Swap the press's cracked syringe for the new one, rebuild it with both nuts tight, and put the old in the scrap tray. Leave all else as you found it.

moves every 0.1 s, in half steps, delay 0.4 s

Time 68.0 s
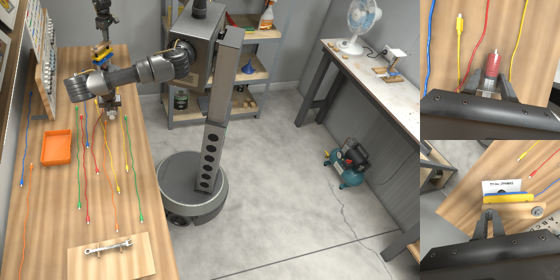C547 R377748666499600500500500400012e431653688 L399796571491594533597500525040e397699495

R500500500500376500500e500498498
R500500500500378500500e500502500
R500500500500384500500
R500500500500394500500
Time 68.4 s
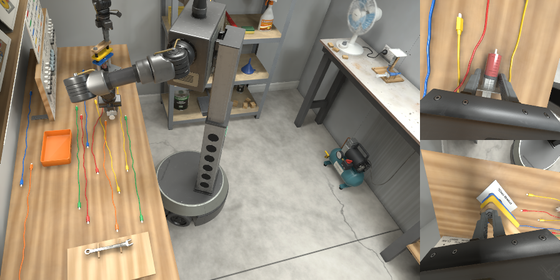C547 R377748666500600500577500437012e431653689 L399797570491594533597500525040e397699495

R500500500502414500500
R500500500502436500510
R500500500500464500508
hold
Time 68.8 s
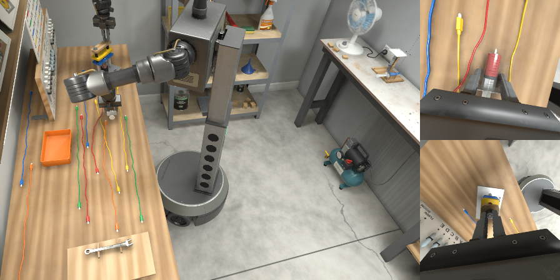C547 R377747666500600499599500516012e431652688 L399796571491594533597500525040e397699495

hold
R500498500500506500500
R502498500500536500500
R502500500500572500500
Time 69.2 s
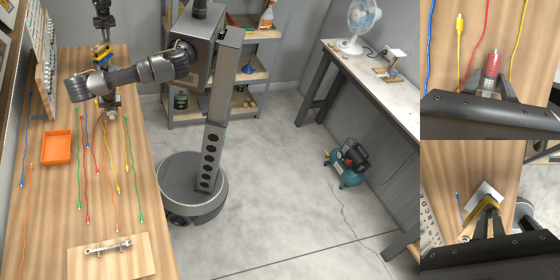C547 R377748666500600499585500552020e431650686 L399796571491594533597500525040e397699495

R500502500500602500500
R498500500500616500500
R500500502500624500500
R500500502500624500500
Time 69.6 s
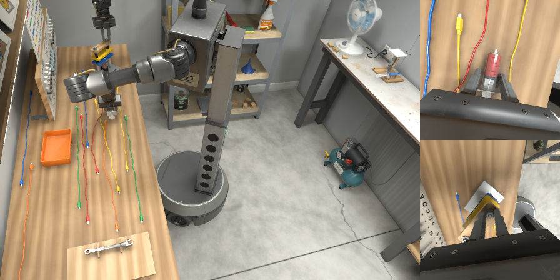C547 R378747666500600499593500538020e431651688 L399796570491594533597500525040e397699495

R502500500500626500500
R502498500500626500500e496514502
R500500500500626500500e498502498
R500500500500626500500e500500500
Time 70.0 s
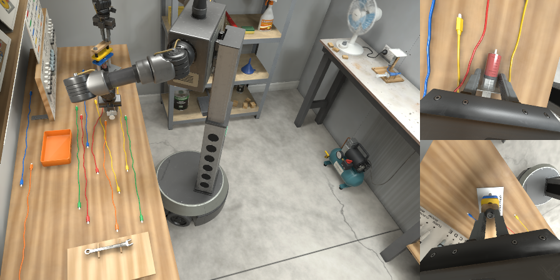C547 R377747666500600500595500468020e431655690 L399796571491594533597500525040e397699495

R500500500500626500500e500502500
R500500500500626500500e500502500
R500500500500626500500e500498498
R502500500500624500500e500496498
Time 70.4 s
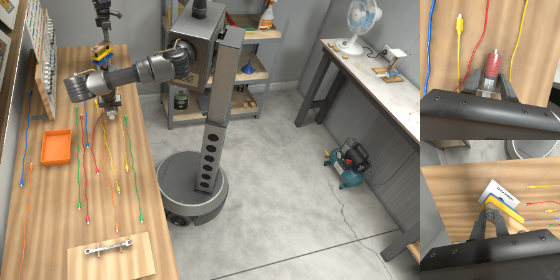C547 R377747666500600500524500403020e430659691 L399796571491594533597500525040e397699495

R502500500500626500500e500500500
R502500500500626500500e500500500
R500500500500624500500e500502500
R500498500500626500500e500500500
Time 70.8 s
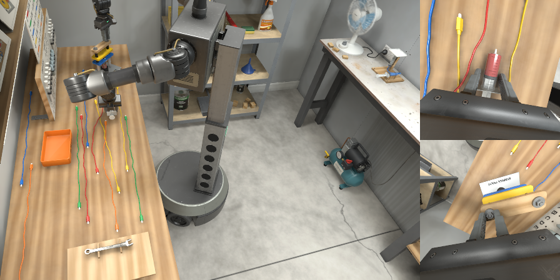C547 R377747666500600500439500421020e430659691 L399796571491594533597500525040e397699495

R500500500500626500500e500498498
R500500500500624500500e500500500
R500500500500626500500e500500500
R500498500500626500500e500504502
